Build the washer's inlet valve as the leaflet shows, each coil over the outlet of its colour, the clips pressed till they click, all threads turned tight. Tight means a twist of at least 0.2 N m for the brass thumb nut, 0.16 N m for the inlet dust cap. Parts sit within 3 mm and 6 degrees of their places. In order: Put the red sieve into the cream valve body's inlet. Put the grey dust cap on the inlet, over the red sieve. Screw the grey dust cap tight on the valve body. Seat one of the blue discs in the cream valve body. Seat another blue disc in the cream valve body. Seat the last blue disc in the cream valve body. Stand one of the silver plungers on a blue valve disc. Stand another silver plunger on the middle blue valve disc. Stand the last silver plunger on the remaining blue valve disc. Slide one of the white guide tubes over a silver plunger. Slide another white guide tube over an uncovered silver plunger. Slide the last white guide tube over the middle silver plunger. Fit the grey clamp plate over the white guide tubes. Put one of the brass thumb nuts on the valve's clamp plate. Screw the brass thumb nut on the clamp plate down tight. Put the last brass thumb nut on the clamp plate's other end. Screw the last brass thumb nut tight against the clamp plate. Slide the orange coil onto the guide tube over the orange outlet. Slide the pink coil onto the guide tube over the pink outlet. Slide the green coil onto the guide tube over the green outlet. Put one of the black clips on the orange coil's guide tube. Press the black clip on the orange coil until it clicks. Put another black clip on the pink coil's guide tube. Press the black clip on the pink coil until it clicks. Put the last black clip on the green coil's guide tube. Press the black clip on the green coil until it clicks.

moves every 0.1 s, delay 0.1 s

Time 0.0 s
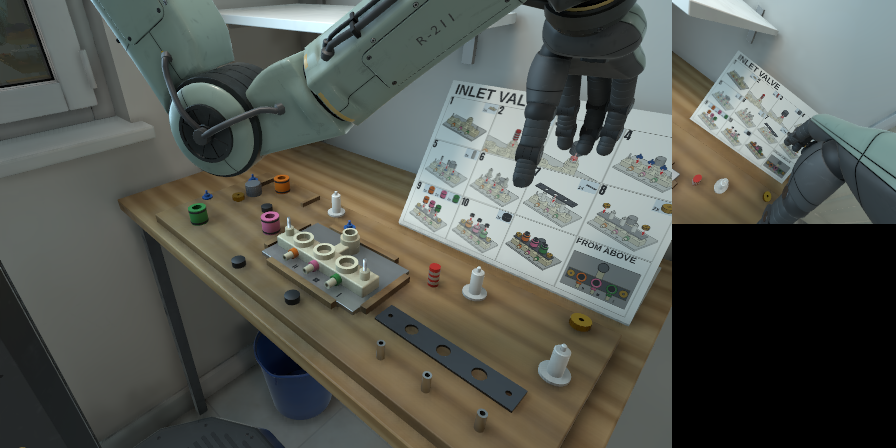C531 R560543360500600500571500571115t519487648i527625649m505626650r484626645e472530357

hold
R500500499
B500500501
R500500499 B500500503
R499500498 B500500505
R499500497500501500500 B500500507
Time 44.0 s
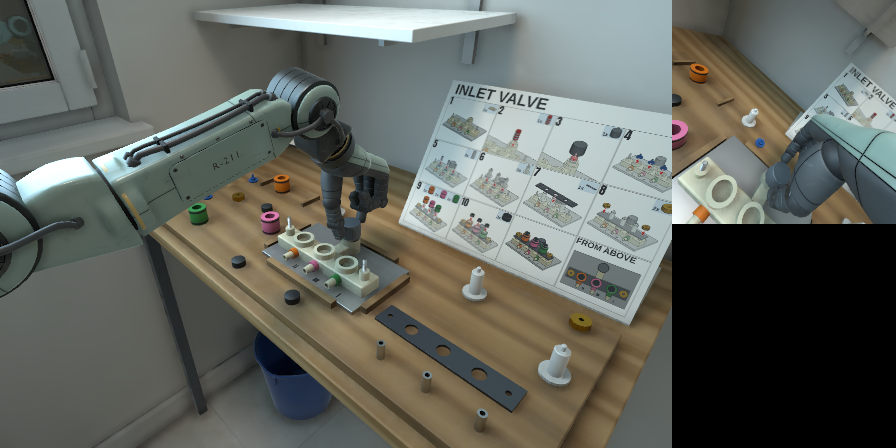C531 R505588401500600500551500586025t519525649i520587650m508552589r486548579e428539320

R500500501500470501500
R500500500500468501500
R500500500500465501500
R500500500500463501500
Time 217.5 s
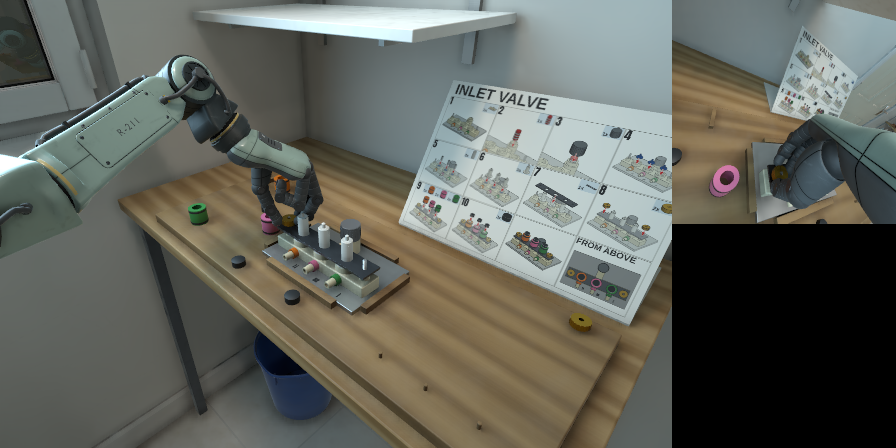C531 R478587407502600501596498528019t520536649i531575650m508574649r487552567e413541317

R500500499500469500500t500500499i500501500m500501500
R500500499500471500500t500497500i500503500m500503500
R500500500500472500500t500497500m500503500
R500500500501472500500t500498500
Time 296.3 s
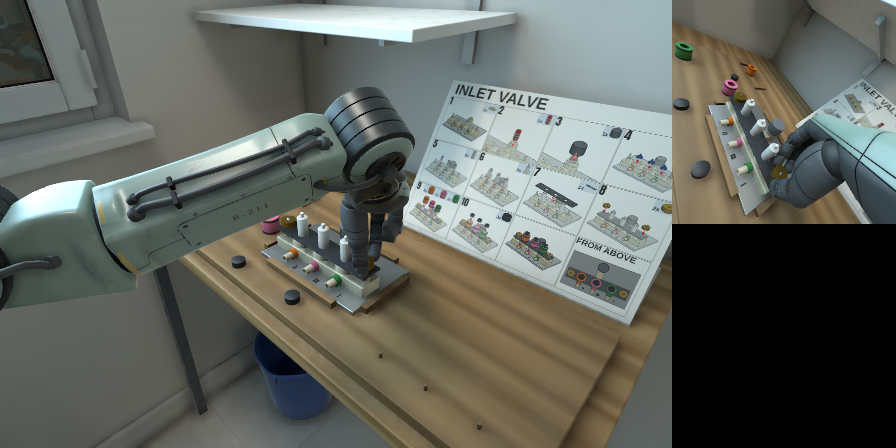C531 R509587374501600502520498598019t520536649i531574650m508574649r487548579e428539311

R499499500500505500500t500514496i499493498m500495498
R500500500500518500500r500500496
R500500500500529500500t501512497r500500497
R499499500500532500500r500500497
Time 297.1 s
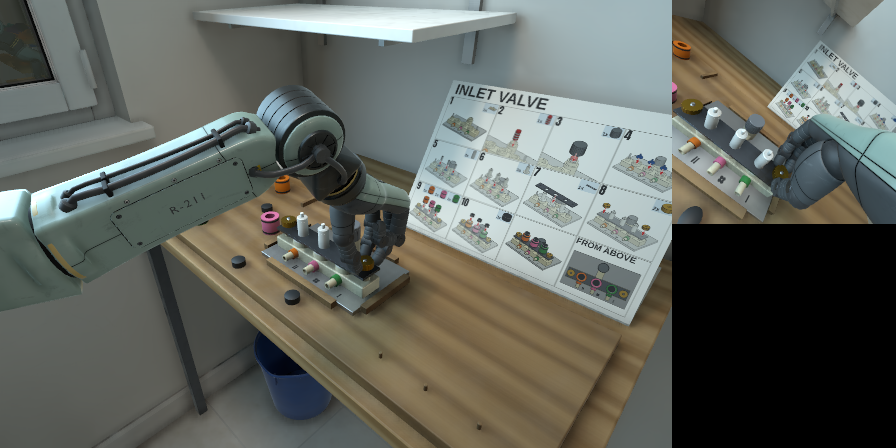C531 R509587374501600501575498566017t519538648i531574650m508574649r487549571e414542308

R500499500500527500500
R500500500500527500500
R500500500500527500500r499502499
R500499500500528500500
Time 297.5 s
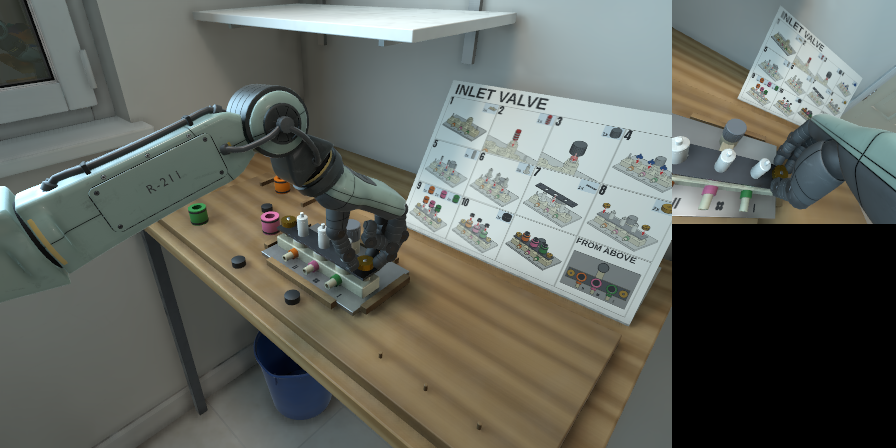C531 R509587374502600501596498529017t520538648i531574650m508574649r487550568e413542308

R500500500500530500500
R500500500499530500500m500495498
R500499500499522500500t501505499i499497499m500498499
Rt499500500i500501500m500501500
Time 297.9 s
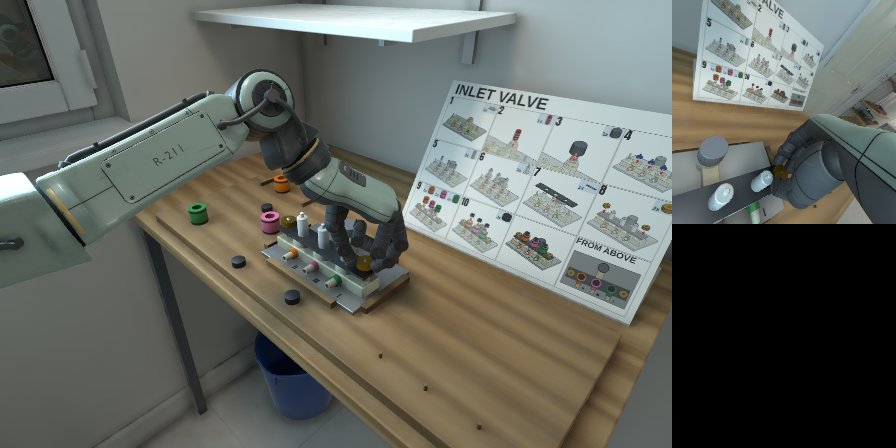C531 R509587374502600500598498483017t520537649i531574650m508574650r486552568e417541314

R500500499500493500500t500499500
R500500499500478500500i500501500m500501500
R500500499500471500500t500500499i500501500m500501500
R500500499500470500500t500499500i500501500m500502500
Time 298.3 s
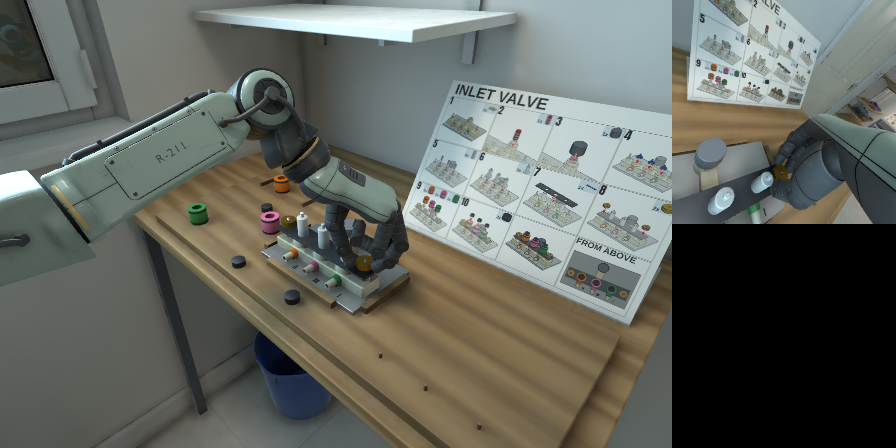C531 R509587374502600500600498503020t520536649i531576650m508575650r486552568e415541310

R500499500501471500500t500498500i500502500m500502500
R500500500501472500500
R500500500501472500500i500502500m500501500r500498505
R500499500501473500500r501497508
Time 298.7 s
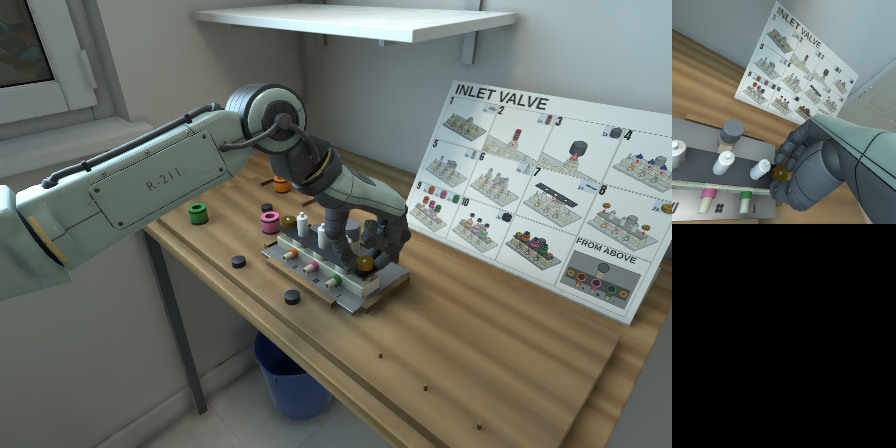C531 R509587374502600500589498545024t520534649i531578650m508577650r486552568e413542307

R500499500500473500500i499500500r501497508
R500500500500472500500r500499506
R501500500501472500500r500500504
R501500499501471500500t500503500i500496500m500497500r500500503
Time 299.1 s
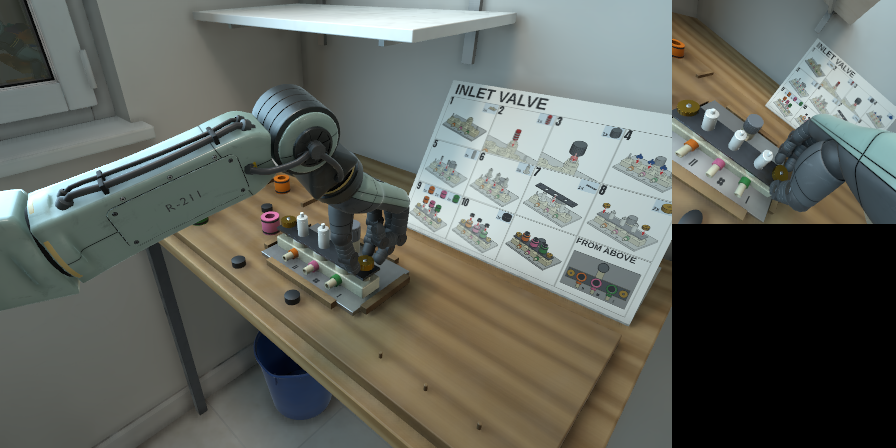C531 R509587374501600501562498578024t520534649i531578650m508578650r486549578e418541309

R500500499500468501500t500505500i500494500m500495500
R500499500500469501500i500494500
R500499500500481501500t500501500i500498500m500501500
R500500500t500504499i500497499m500498499r500500499
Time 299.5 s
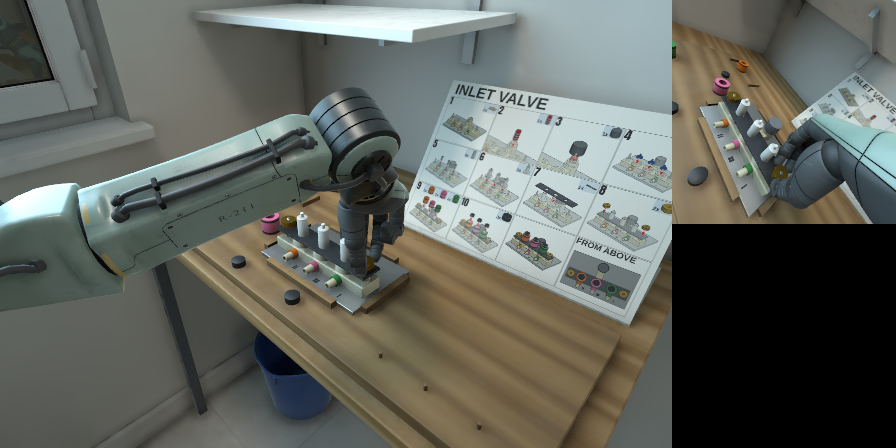C531 R509587374501600502522498598018t520537649i531574651m508575650r487549580e428539311

Rt500509497i499496498m500496498r500500496
R500500500500503500500t500507498m500496499
R500500500500516500500t500507498r500500496
R500500500500528500500t500508498r500500497
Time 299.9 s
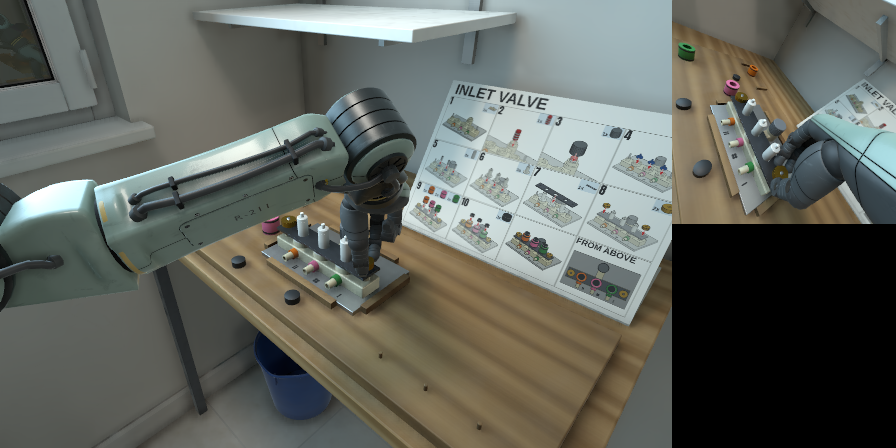C531 R509587374500600502530498595017t520538648i531573650m508575650r487549576e425540311

R499499500500532500500m500496498r500500497
R499499500500530499500t501509498i499496499m500495498r500501497
R500500500500529499500t501511497i499495498r500501497
R500500500500528499500t502511497i499494498m500493497r500501497
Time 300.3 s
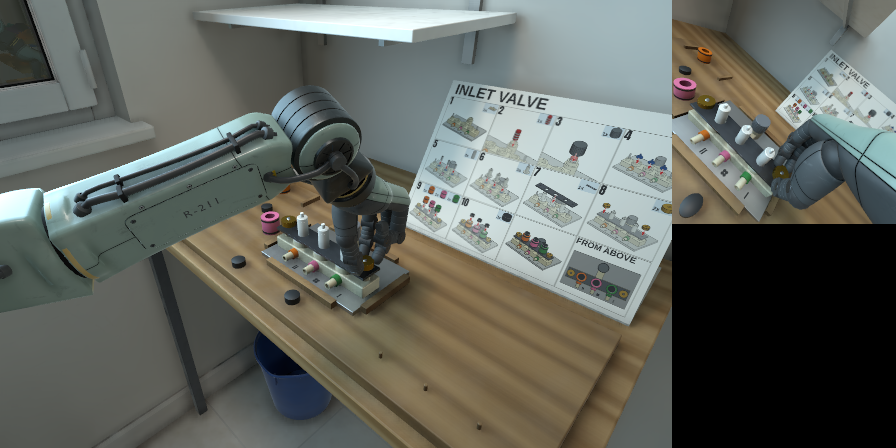C531 R509587374501600501566499575016t519538648i531573650m508575650r487549572e416542308

R500499500500527499500r500501497
R500499500500527500500
R500499500500527500500r500501498
R500499500500527500500
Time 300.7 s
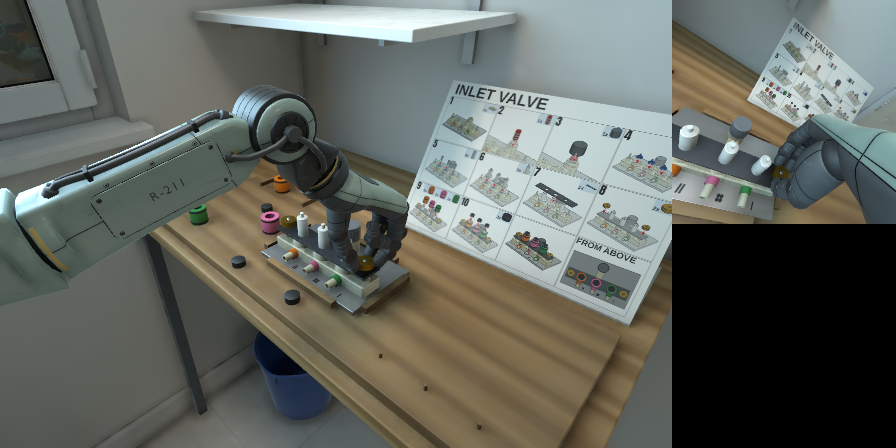C531 R509587374501600501593498536016t520538648i531573650m508575650r487551568e413542308

R500499500500527500500
R500499500500529500500
R500500500499530500500
R500499499499525500500
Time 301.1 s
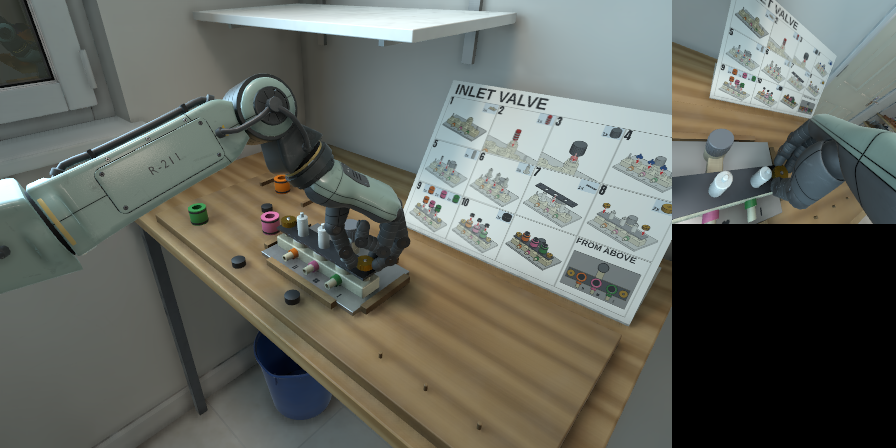C531 R509587374502600500600498498016t520538648i531573650m508575649r487551568e416541313

R500499499500513500500
R500499499500503500500
hold
hold
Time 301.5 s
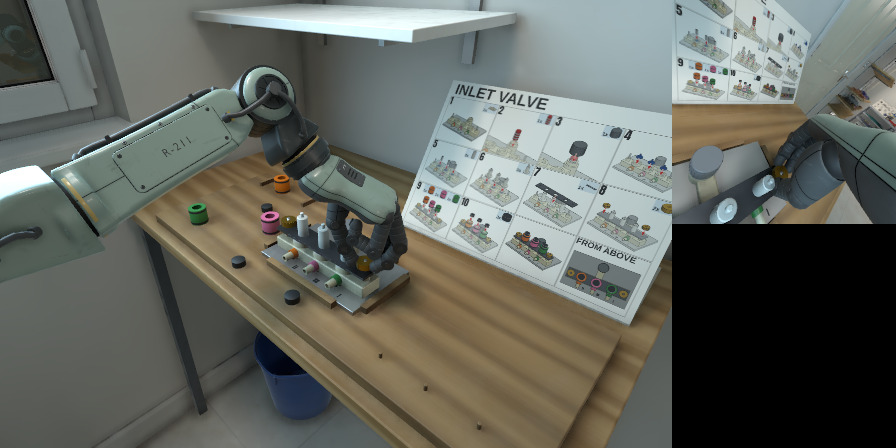C531 R509587374502600500598498481016t520538648i531573650m508575649r487551568e418541315

Rt501506498i499497499m500497499
R500499499500497500500t500501500i500499500m500499500
R500499499500486500500t500499500i500501500m500501500
R499500499500474500500
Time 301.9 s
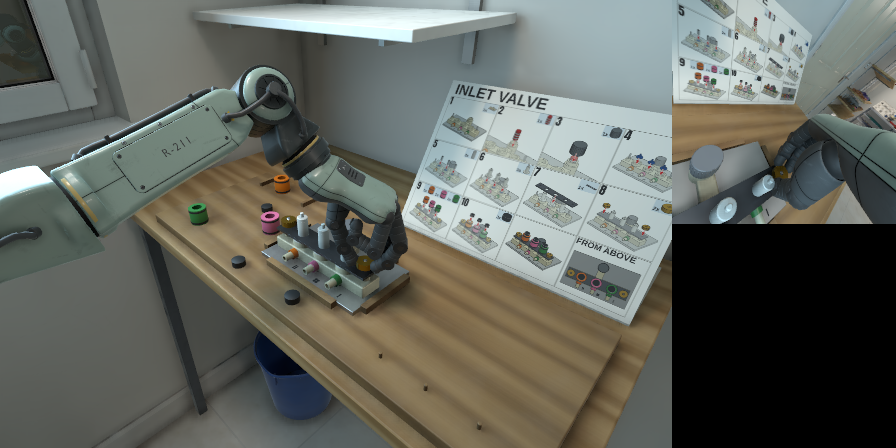C531 R509587374502600500599498486018t520537649i531573650m508575650r487551568e416541313

R499500499500469500500t499500500i500501500m500501500
R500500499500470500500t499500500i500501500m500502500
R500500500501472500500t499499500i500501500
R500500500501472500500
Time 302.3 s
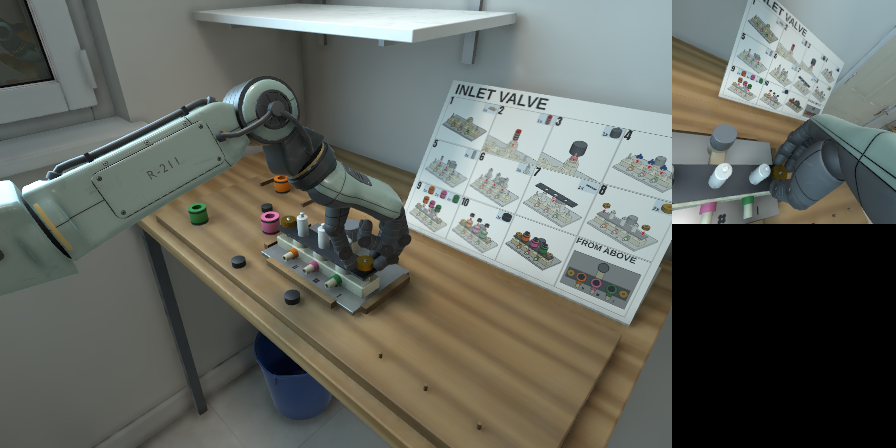C531 R509587374501600500594499535022t520536649i531576650m508577650r487551568e413542308

R500499500501472500500t500499500i500500499
R500499500501473500500i500501500r500499503
R500500500501473500500r500499506
R501500500501472500500t500499500r500497508
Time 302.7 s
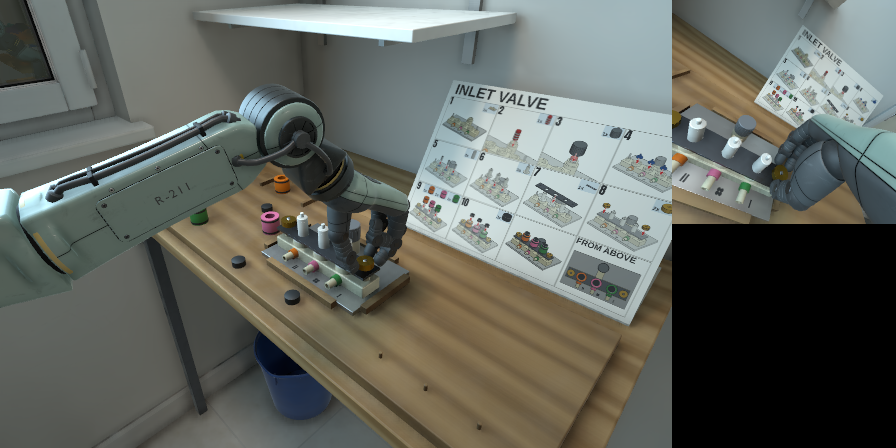C531 R509587374501600501571498570023t520535649i531577650m508578650r487550571e415542308

R501500499500471500500t500501500i500499500m500499500r500498509
R500500499500470500500t500505500i500495500m500496500
R500500500500468501500i500495500m500495500
R501499500500474501500t500505500i500495500m500499500
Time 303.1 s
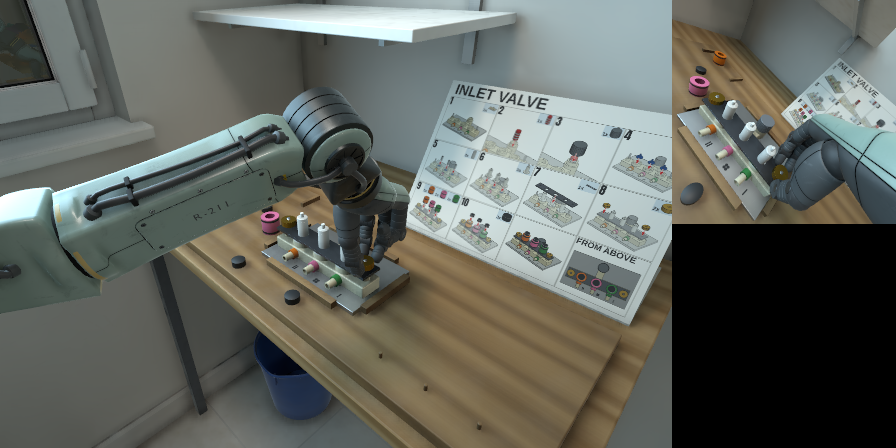C531 R509587374501600501537498593019t520537649i531575650m508576650r487548579e425540310

R500500500500487501500t500503499i499499499m500499499
Rt500508497i499497498m500497498r500501497
Rt500511496i499496498m500495498r500500496
R500499500500508500500t500508498i499496499m500497499
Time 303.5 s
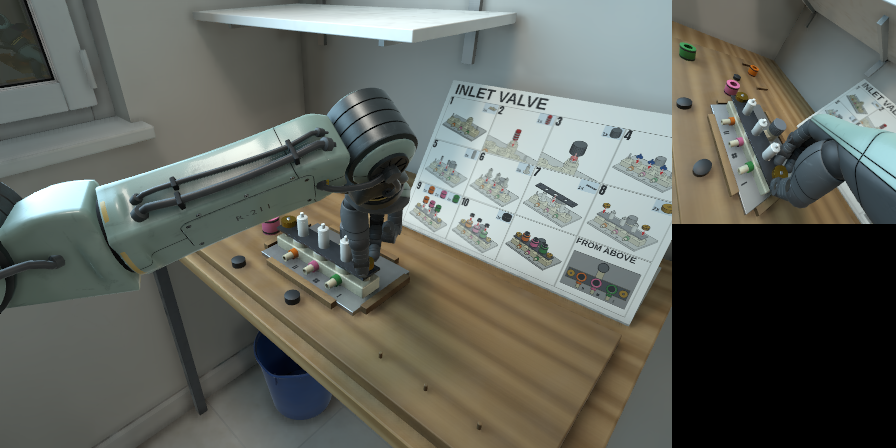C531 R509587374500600502520498598017t520538648i531574650m508575649r487549578e428539311

R500499500500521500500r500500497
R499499501500530500500t500507498r500500497
R499499500500531499500t500508498m499496499r500500497
R500499500500530499500t501510498i499496499r500501497
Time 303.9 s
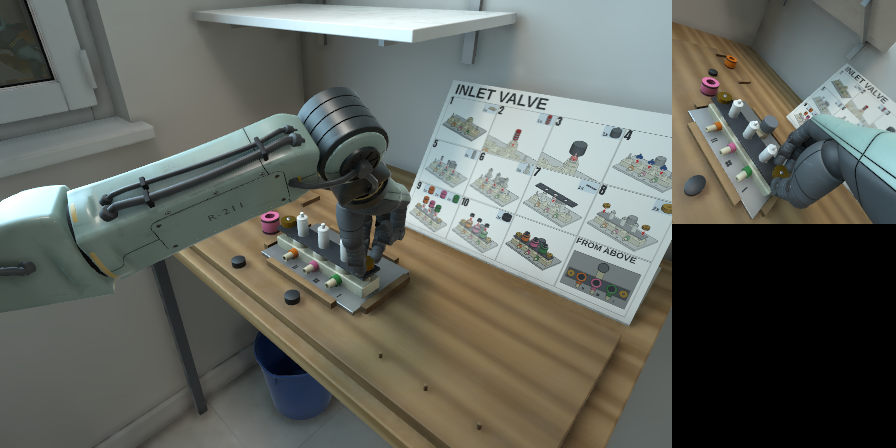C531 R509587374500600501551499586016t519538648i531573650m508575650r487548574e419541309

R500500500500529499500t501511497i499495499m500494498r500501497
R500500500500527499500r500501497
R500500500500527500500t501512497i499493498m500494498r500501497
R500499500500527500500
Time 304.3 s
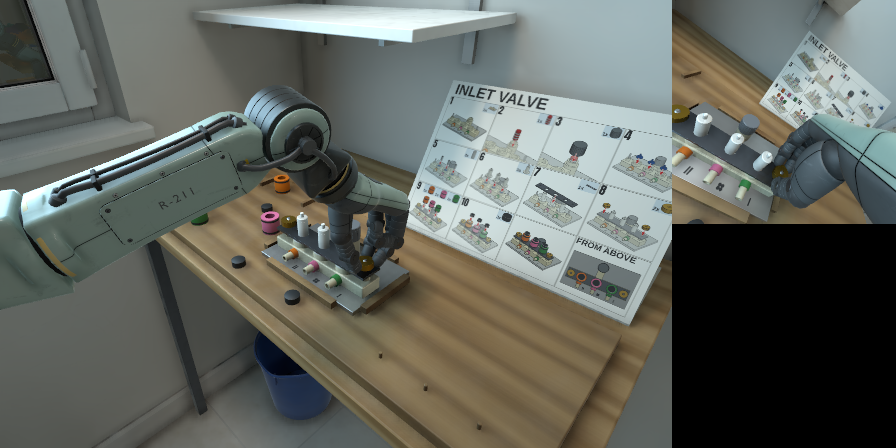C531 R509587374501600501586498551016t519539648i531573650m508575650r487550569e413542307

R500500500500527499500
R500500500500527499500r500502499
R500500500500528500500
R501500500500530501500
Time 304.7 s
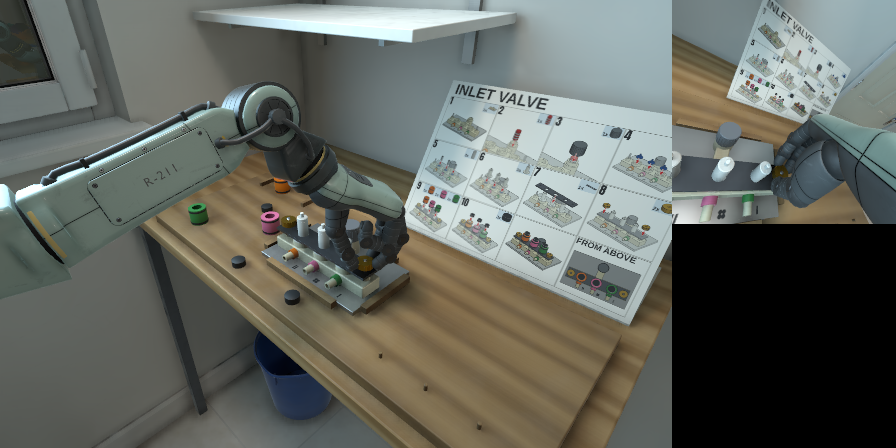C531 R509587374502600501599498511015t519539649i531573650m508574650r487552568e414542310

R500500500499530500500t501510497i499495498m500495498
R500499499499520500500t500504499i500498499m500498499
Rt500500499i500501500m500501500
R500500499500490500500t500499500
